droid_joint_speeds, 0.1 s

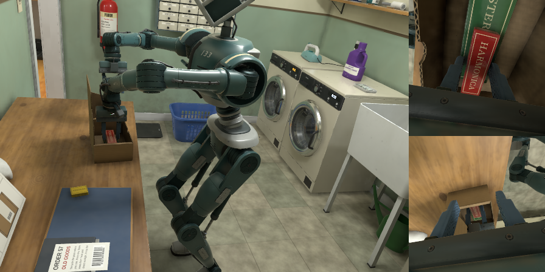R joints 76 62 -72 115 99 -83 -39, 408 -204 960, -1 33 -94, -100 -1 0, 60. L joints 94 5 -115 85 97 -65 -12, 441 -27 836, 1 0 -100, 100 1 1, 42. Torso joints 376. Base. Camera 585 1139 1463, -38 -81 -45, -92 36 14

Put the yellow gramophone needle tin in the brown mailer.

[0.00, 0.00, 0.00, 0.00, 0.01, -0.01, 0.00, 0.46, 0.41, 0.09, 0.16, 0.20, 0.33, -0.22, -0.01, 0.62, -0.003, 0.000, 0.000, 0.00]
